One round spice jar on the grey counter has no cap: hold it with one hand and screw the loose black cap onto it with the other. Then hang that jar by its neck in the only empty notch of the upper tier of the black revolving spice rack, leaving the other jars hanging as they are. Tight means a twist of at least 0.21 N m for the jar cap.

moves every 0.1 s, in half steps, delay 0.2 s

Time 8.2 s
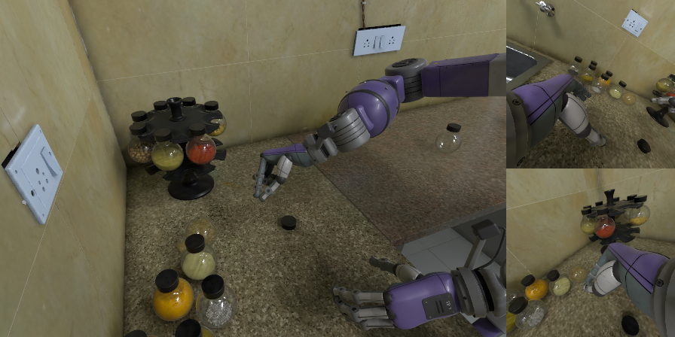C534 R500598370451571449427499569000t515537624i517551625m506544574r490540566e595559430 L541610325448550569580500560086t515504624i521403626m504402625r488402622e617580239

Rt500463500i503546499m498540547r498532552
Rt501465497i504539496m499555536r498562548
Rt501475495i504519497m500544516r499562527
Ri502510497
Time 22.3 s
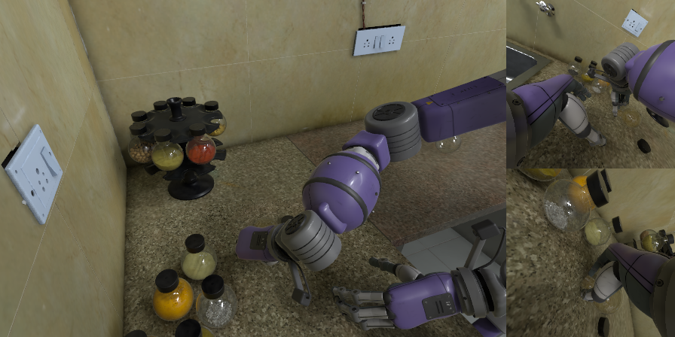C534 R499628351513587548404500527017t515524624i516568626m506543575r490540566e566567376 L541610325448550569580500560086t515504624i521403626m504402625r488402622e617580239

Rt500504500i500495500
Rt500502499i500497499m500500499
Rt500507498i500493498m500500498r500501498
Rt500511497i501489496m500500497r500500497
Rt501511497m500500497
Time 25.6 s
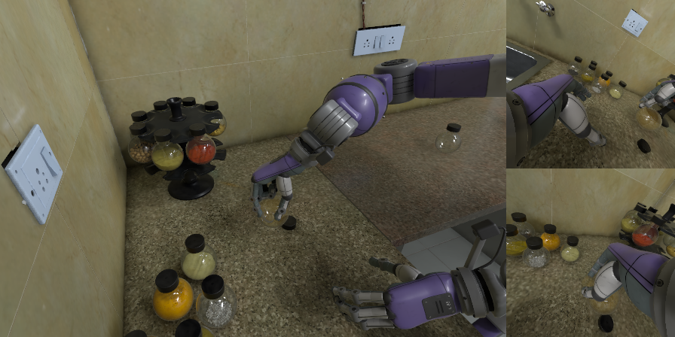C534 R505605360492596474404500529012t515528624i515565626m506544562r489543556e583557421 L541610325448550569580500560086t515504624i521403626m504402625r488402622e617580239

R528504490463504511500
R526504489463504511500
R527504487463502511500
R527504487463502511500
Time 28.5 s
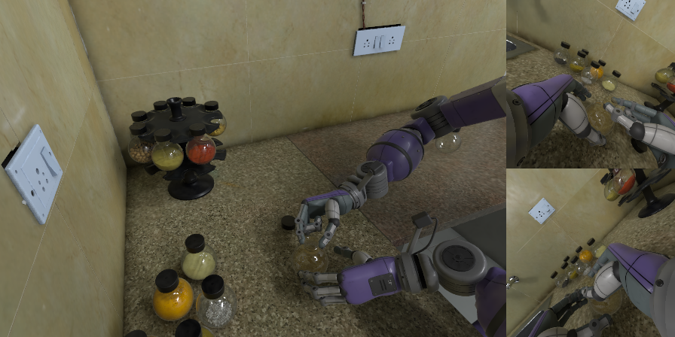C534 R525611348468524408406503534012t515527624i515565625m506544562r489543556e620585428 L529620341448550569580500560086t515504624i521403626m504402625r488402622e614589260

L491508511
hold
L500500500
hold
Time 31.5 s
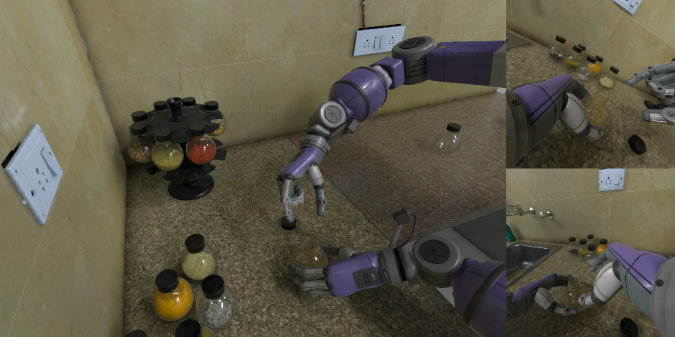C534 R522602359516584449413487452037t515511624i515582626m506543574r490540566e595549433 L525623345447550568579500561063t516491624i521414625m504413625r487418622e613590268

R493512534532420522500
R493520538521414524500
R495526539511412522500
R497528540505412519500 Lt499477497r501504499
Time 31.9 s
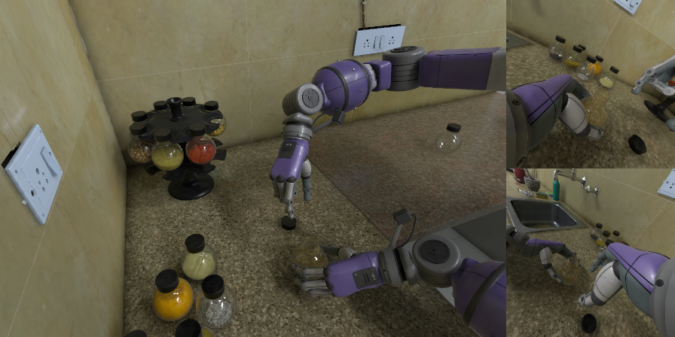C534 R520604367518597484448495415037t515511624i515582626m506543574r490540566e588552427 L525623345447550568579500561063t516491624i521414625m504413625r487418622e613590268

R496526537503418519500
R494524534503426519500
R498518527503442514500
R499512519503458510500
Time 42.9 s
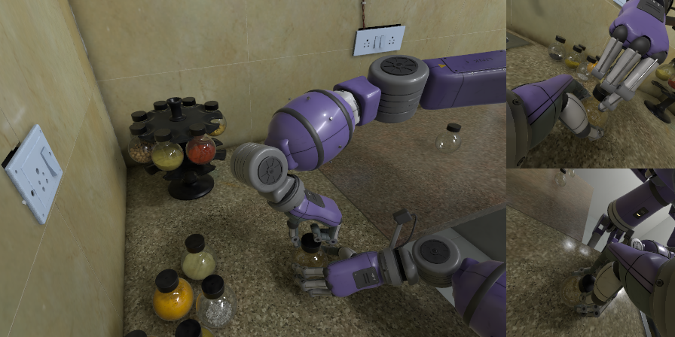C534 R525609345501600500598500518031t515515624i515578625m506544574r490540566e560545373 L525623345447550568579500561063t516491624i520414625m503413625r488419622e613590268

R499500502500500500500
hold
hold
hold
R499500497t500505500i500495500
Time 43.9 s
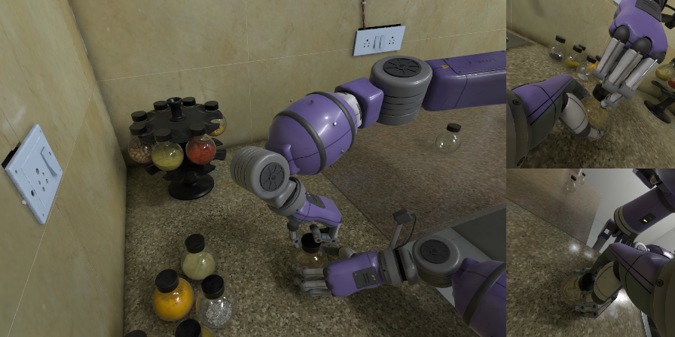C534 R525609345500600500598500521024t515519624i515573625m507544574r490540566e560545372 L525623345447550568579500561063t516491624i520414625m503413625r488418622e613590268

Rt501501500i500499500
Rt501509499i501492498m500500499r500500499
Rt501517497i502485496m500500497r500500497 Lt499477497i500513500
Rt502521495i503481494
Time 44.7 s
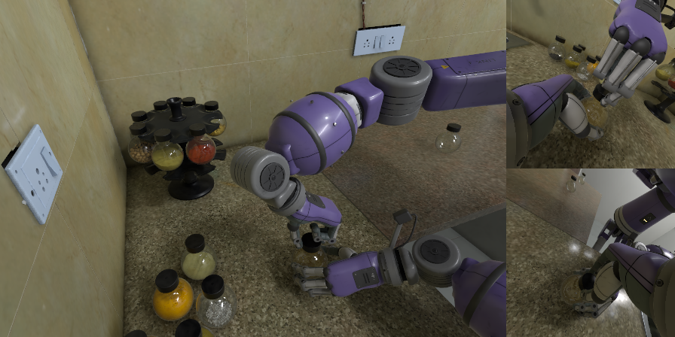C534 R525609345500600500598500521020t515521624i516569625m507544570r490540562e560545372 L525623345447550569579500561063t515491624i521414626m504413625r488418622e613590268

R501500498500524500500m500500497r500501497
R500500500500550500500
R500502500499574502500m500500497r500501498
R500502500499588502500
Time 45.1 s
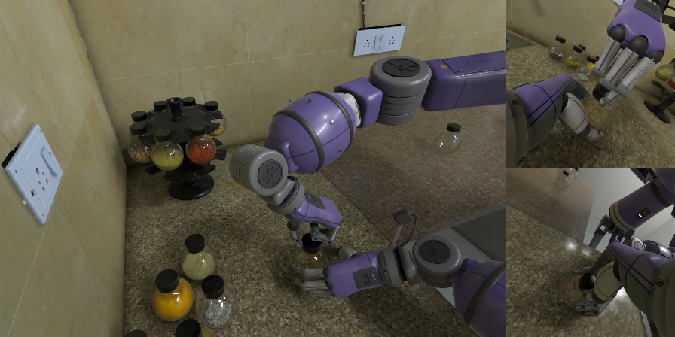C534 R525609345500600500600500502020t515521624i516569625m507544567r490541558e561545375 L525623345447550569579500561063t515491624i521414626m504413625r488418622e613590268

R498500499500598500500m500500497r500501498 Lr501504499
R498502499500600500500e526494595
R500502500498600499500
R500502500498596499500
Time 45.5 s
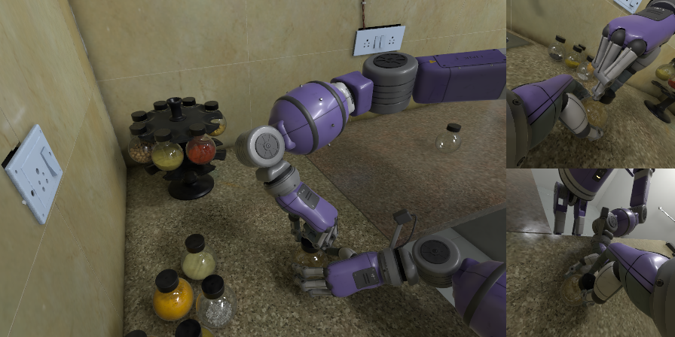C534 R524609345500600501578501437020t515521624i516569625m507544563r490542556e564545392 L525623345448550569579500561063t515491624i521414626m504413625r488418621e613590268

R498502499497598501500
R498502499499598502500
R498502499498600499500
R499502497497598501500e540470555
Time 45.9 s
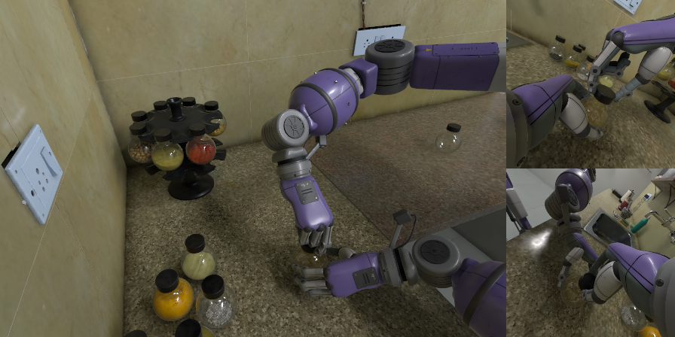C534 R524609345500600501517501401020t515521624i516569625m507544563r490542556e573543411 L525623345448550569579500561063t515491624i521414626m504413625r488418621e613590267

R499502497497582501500
R501502498497562501500t504520495m500501499r500501500
R499500497497536501500 Lt502477497
R499500497498514499500
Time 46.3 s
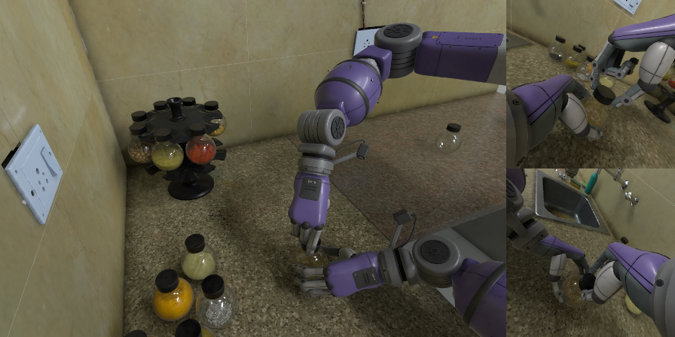C534 R524609345500600501462501408020t514521624i516568625m507544563r490542556e578539419 L525623345447550569579500561063t514491624i521414626m504413625r488418621e613590268

R498500499498504499500
hold
Rt503515497i501486496
R500502500500498500500t501505499i500495499
R500502500500496500500t500499500i500501500 Lt503477497r500504500
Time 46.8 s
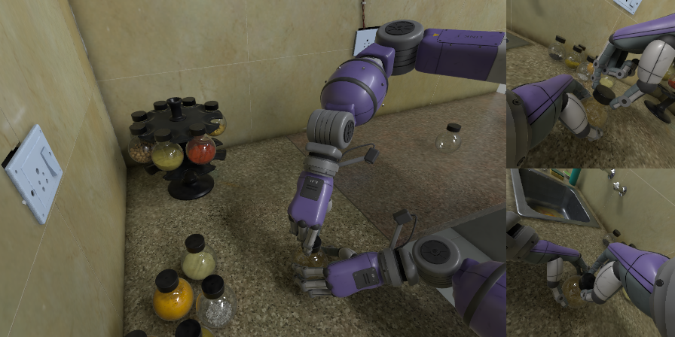C534 R524609345500600500452500412021t515521624i516568625m507545562r490543556e579537420 L525623345447550568579500561063t514491624i521414626m504413625r488418621e613590267

Rt500499500
Rt500498500i501502500
Rt500498500i500502500
R500500500500496500500t500495500i500506500m500499502r500499502
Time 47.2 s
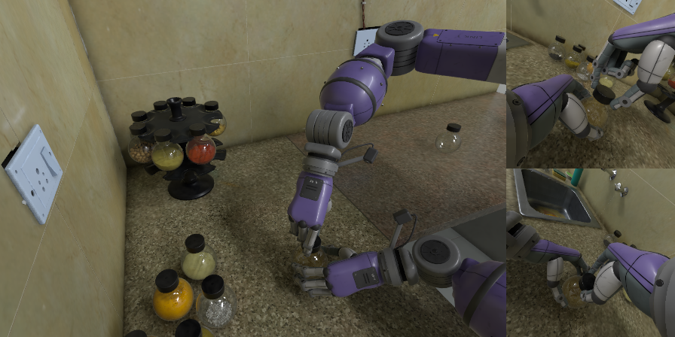C534 R524609345500600501453501411024t515519624i516570625m507545562r490543556e579537420 L525623346447550569579500561063t516491624i521414626m504413625r488419621e613590268

R500500500500478500500t500496500i499506500m500499506r500499505
R502500501500454500500t500498500m500500507r500497507 Lr501502500
R502500501500430500500m500501507r500498507
R502498501500410500500m500500506
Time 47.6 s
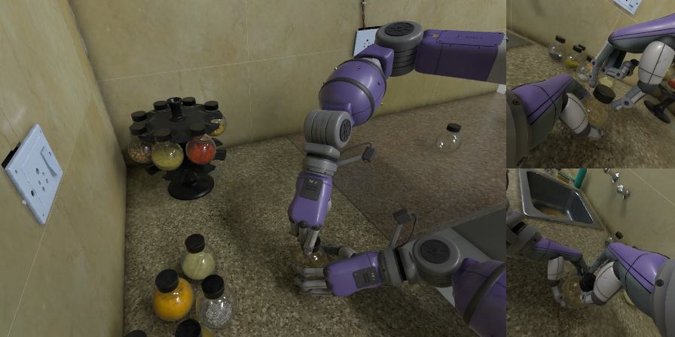C534 R524609345500600501464501407030t515515624i516576625m507544566r490542559e578539419 L525623346447550569579500561063t517491624i521414626m504413625r488419622e613590268

R501500498500400500500m500499505r500500503
R501500498500398500500
R501500498500400500500
R502500501501402498500r500500501
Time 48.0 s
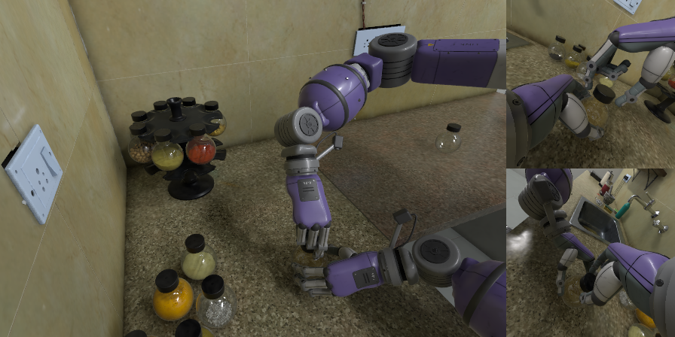C534 R525609345500600500519500402030t515515624i516577625m507544573r490540565e573543411 L525623346447550568579500561063t517491624i521414626m504413625r488418622e613590268

R501500503503404499500
R499500502502400501500 Lt499477497
R499500502502402501500
R499500502504404502500e485490416
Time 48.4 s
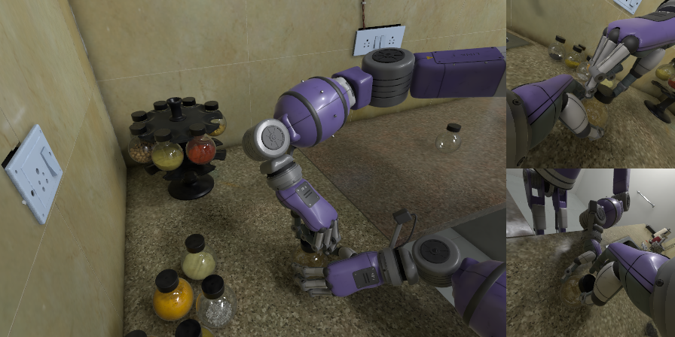C534 R525609345500600499585499448030t515515624i515577625m507543574r490540566e562546386 L525623345447550568579500561063t517491624i521414626m504413625r488418622e613590268

R499498502504418502500
R497498501502436501500
R498502504502466501500
R497500501
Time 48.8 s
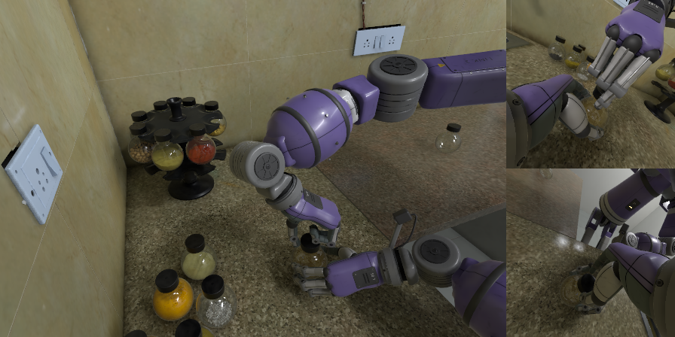C534 R525609345501600499599499510030t515515624i515577625m507543574r490540566e560545373 L525623345447550569579500561063t516491624i521414626m504413625r488418622e613589268

R499500502502498501500
hold
hold
hold
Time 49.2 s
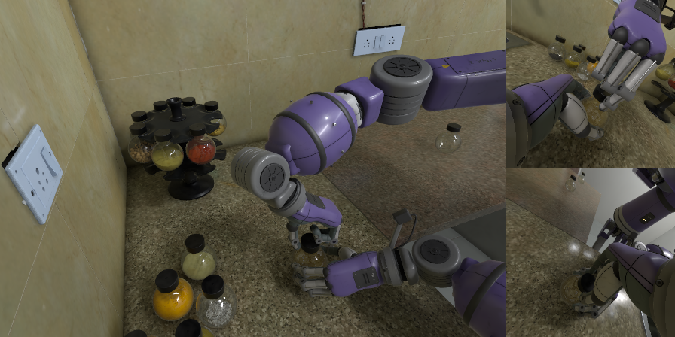C534 R525609345501600500598499520030t515515624i515577625m507543574r490540566e560544372 L525623345447550569579500561063t516491624i521414626m504413625r488418622e613590268

hold
Rt500505500i499495500
hold
Ri500495500
Rt500499500i500495500
Ri500495500
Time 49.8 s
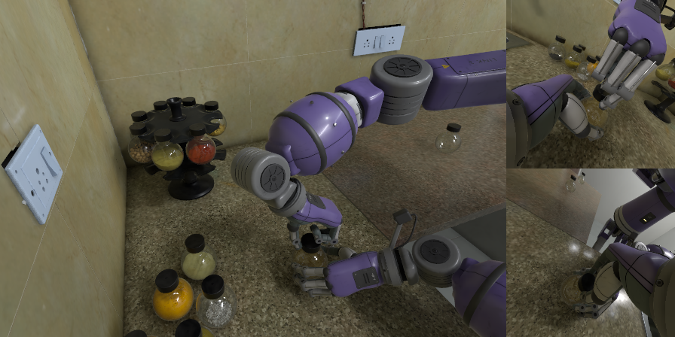C534 R525609345500600500598500520025t515518624i515573625m507543574r490540566e560544372 L525623345447550569579500561063t516491624i521414626m504413625r488418622e613590268

Ri500495500
Ri500495500
Rt500504500
Rt501512499i502490497m500500498r500500498
Rt502519497i503483495m500500497r500500497
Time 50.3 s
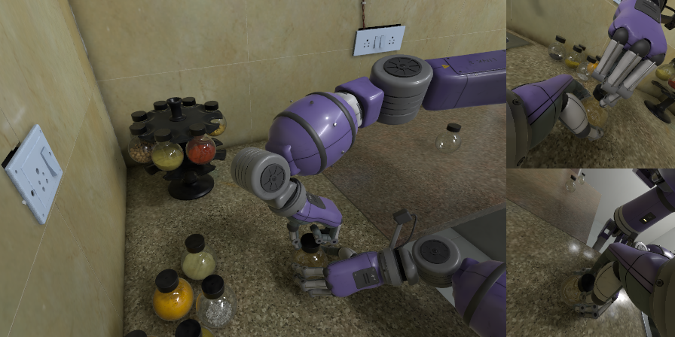C534 R525609345501600500598499520024t515516624i515568626m507543574r490540566e560544372 L525623345447550568579500561063t516491624i521414626m504413625r488418622e613590268

R498500499499514502500t501520496i503481494m500500497
R498500499499538502500t501521496i502480494m500500497r500500497
R500500500500564500500m500500497r500500497
R499502497500584500500t503520496m500500497
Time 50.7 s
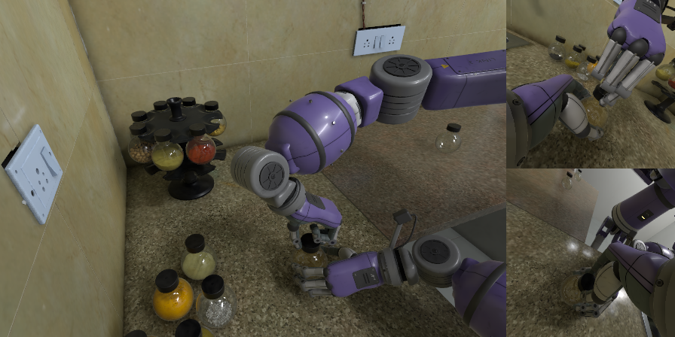C534 R525609345500600500600500507021t514519624i516567625m507543571r490540563e561545374 L525623345447550569579500561063t516491624i521414626m504413625r488418622e613589268

R498502499500598500500m500500497r500500497
R498502499500602500500
R498502499499602502500m500500497r500501497
R497502501497602501500e536488601
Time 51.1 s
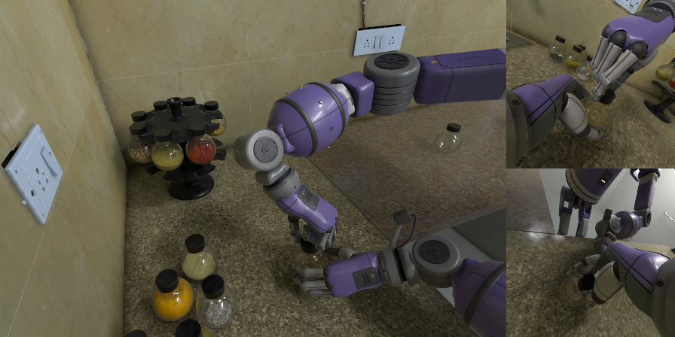C534 R524609345500600501587500451021t515520624i515567625m507544567r490541560e562545384 L525623345448550569579500561063t516491624i521414626m504413625r488418622e613589268

R497502501497604501500m500500497r500501498
R497502501499604502500
R499502502497600501500m500501498r500501498
R499502502497594501500
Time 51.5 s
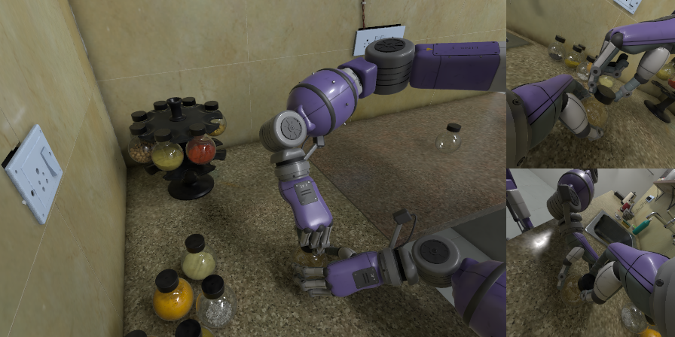C534 R524609345500600501519501402021t515520624i515567625m507544564r490542557e572542410 L525623346448550569579500561063t516491624i521414626m504413625r488418622e613590268

R500502500498582499500e527462535
R499502497498552499500
R499500497497526501500
R500502500498514499500
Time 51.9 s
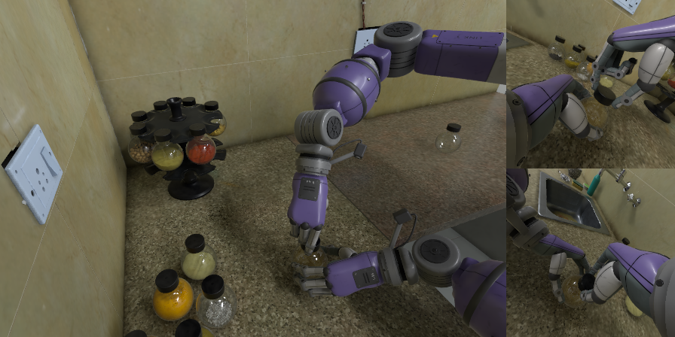C534 R524609345500600501463501407021t515520624i515567625m507545563r490542556e578536418 L525623345447551568579500561063t514491624i521414626m504412625r488418622e613589268

R499502502498514499500
R500502500500514500500
R500502500500514500500 Lt503477497r500504500
R503504493498510499500e496478494
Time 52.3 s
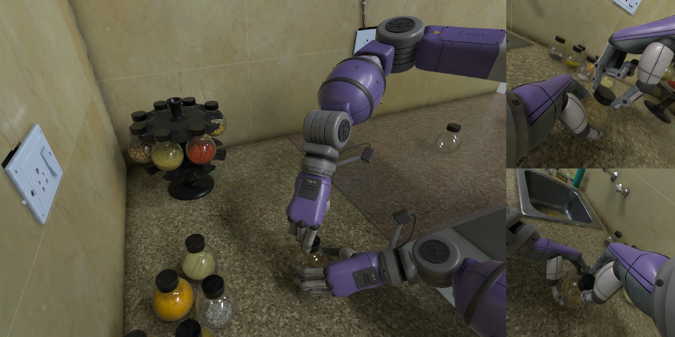C534 R524610345501600500454500411021t515520624i515567625m507545563r490542556e578535419 L525623345447551568579500561063t514491624i521414626m504412625r488418622e613589268

R505506487496508498500e483442473
R497502501498512499500e483418463 L499500502502500501500e500502500
R491500511501510503500 Le497500501
hold
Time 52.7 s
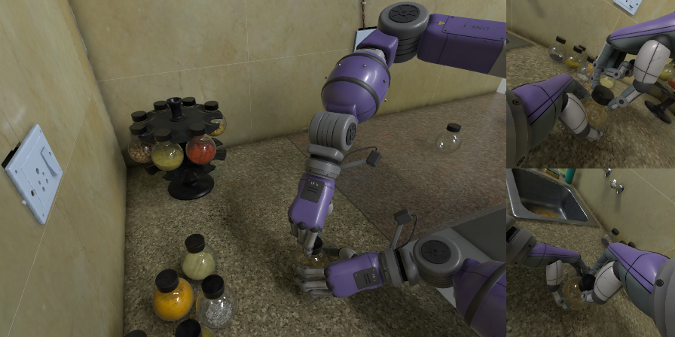C534 R524610344501600500446500416021t514519624i515566625m507545563r490542556e576524414 L525623345447550568579500561063t514491624i521414626m504412625r488418622e613590267

R498500504
hold
Rt502516497i502485496 Lt504477497i498513499
R501502498t501505499i501495499
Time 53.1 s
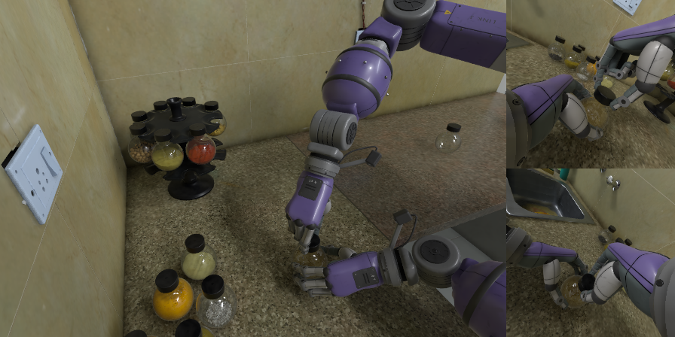C534 R523610345500600500445500417022t514519624i515566625m507545563r490542556e576522414 L525623346447550569579501561063t515491624i521414626m504413625r488418622e613590268

R503502499500498500500t500499500i500501500
Rt500498500i500501500
Rt500498500i500501499
Rt500497500i500501499 Lt501476497r501501500
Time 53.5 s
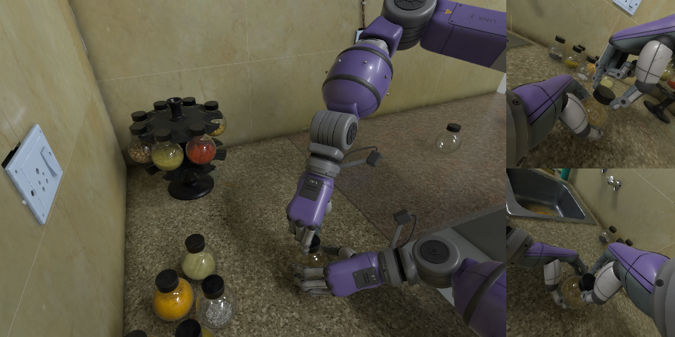C534 R524610345500600500445501416024t514518624i515569626m507545563r490542556e576522413 L525623346447550569579500561063t517491624i520414626m503413625r488419622e613590268

R500500500500496500500t500495500i500506499m500500502r500499502
R500500500500478500500t501496500i501509500m500499506r500499505
R502498501500458500500t501499500m500498507r500498507e504560521 Lt499477497i500513499e499500502
R501498503500438500500t501502500i501504500m499499507r500498506e501572513
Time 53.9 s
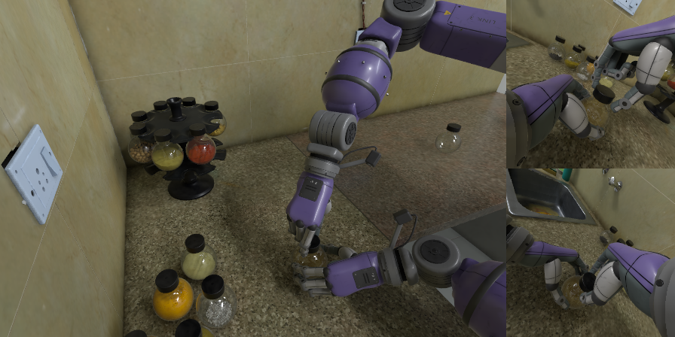C534 R524610345500600501451501413031t514514624i515575625m507544565r490542557e576525414 L525623345447550569579500561063t518491624i520414626m503413625r488419622e613590268

R501500503500422500500i499500500m499500506r500499505
R502500501498412499500i499499500r500500504
R502498496497408501500i500499500
R501498498500406500500
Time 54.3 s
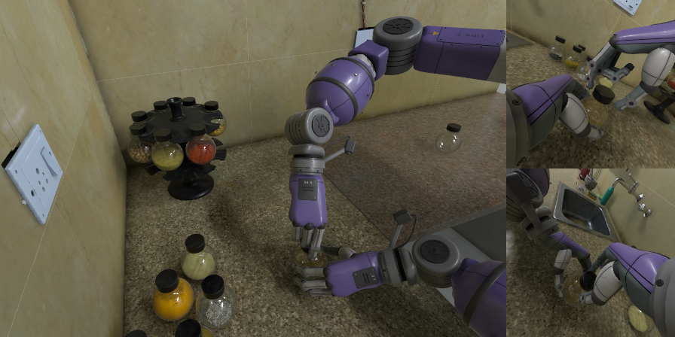C534 R524610345501600501503501400030t515516624i515578625m506543573r490540565e574537413 L525623346447550569579500561063t517491624i521414625m503413625r488419622e613589268

R500500500500408500500 Lt498477497r501502500
R500500500500404500500
R502500501502404501500
R502500501502418501500e473498413
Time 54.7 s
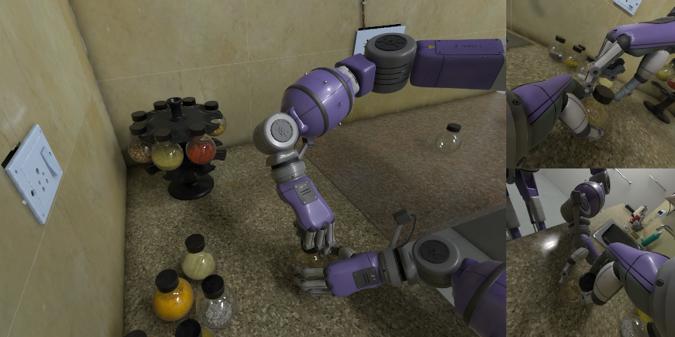C534 R524609345500600499567499425030t515516624i515578625m506543574r490540566e565542396 L525623346447550569579500561063t516491624i521414625m503413625r488418622e613589268

R499500502502436501500
R497498501504462502500
hold
hold
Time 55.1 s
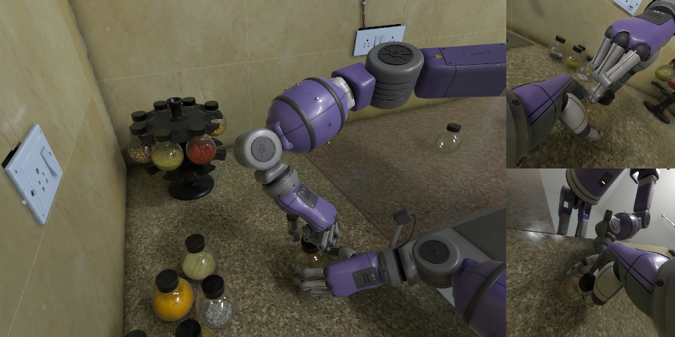C534 R524609345500600499593499464030t515516624i515578625m506543574r490540566e561542382 L525623346447550569579500561063t515491624i521414625m504413625r488418622e613589268

R499500502500500500500
R500500500
hold
hold
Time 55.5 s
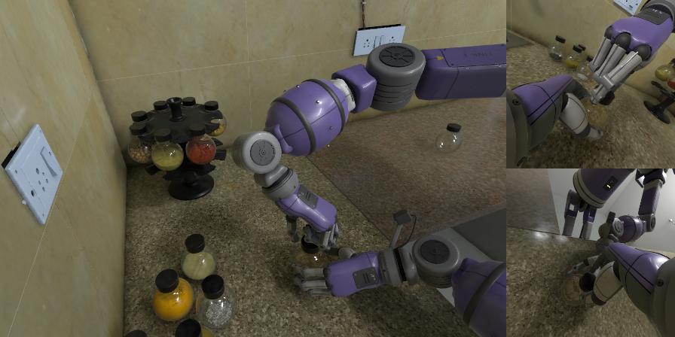C534 R524609345500600500594500466030t515516624i515578625m506543574r490540566e561542381 L525623346447550569579500561063t515491624i521414625m504413625r488418622e613589268

R503500499t500501500i500499500
R505500498t500504500i500496500 Lt500477497r501503499
hold
Rt500504500i500496500
Rt500499500i500496500
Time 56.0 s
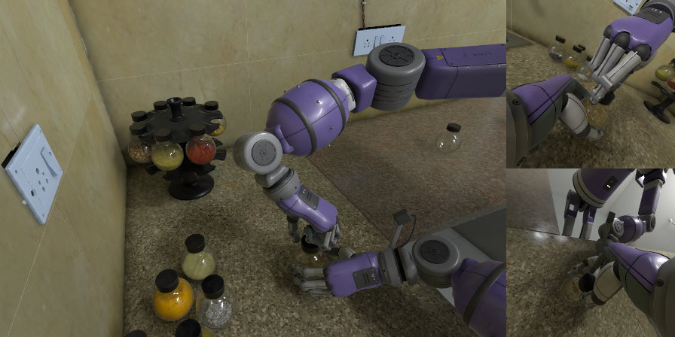C534 R525609345500600500594500465028t515517624i515577625m506543574r490540566e561542382 L525623346447550569579500561063t515491624i521414625m504413625r488418622e613589268

Ri500496500
Ri500496500
Ri500496500
Ri499496500
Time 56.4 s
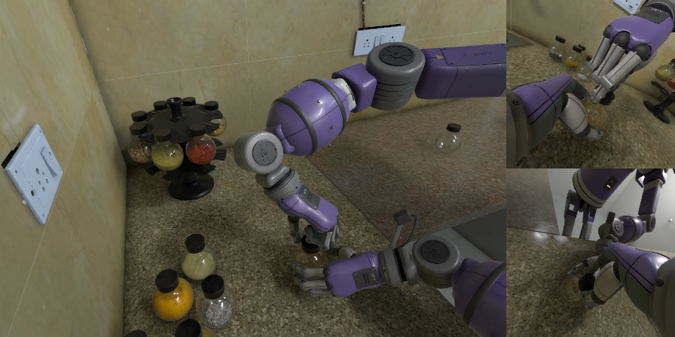C534 R525609345500600500594500465025t515517624i516571625m506543574r490540566e561541382 L525623346447550569579500561063t515491624i521414625m504413625r488418621e613589268

Ri499496500
Ri500496500
Rt500508500i501494499r500500499
Rt501516498i502488497m500500497r500500497
R500500500500504500500t502522496i503482494
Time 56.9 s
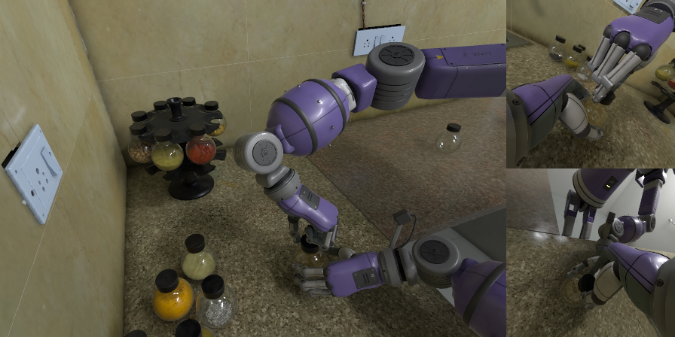C534 R525609345500600500594500465024t515517624i515568626m506543574r490540566e561541382 L525623346447550569579500561063t515491624i521414625m504413625r488418621e613589268

R500500500500524500500m500500497r500500497
R500500500500550500500t502522495i503480493m500500497r500500497
R500500500500574500500i502480494m500500497 Lt501476497r500503500
R500502500500592500500m500500497r500500497
